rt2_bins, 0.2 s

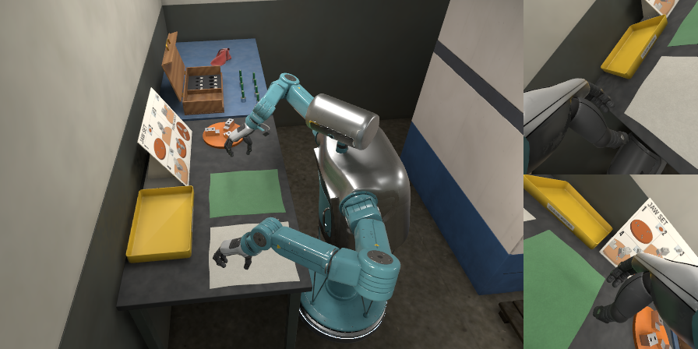R 464 -253 134, 0 0 -100, 100 -1 0, 52, tips 15 13 124, 21 80 125, 4 80 125. L 508 298 147, 0 0 -100, -94 34 0, 53, tips 15 -13 124, 21 -81 125, 4 -80 125. Base. Camera 480 939 1089, -7 -74 -67, -100 10 -1

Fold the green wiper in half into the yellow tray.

0 128 128 128 128 128 128 117 128 128 128 128 128 128 128 128 128 128 128 128 128 128 128 114 128 128 128 128 128 128 128 128 128 128 133 129
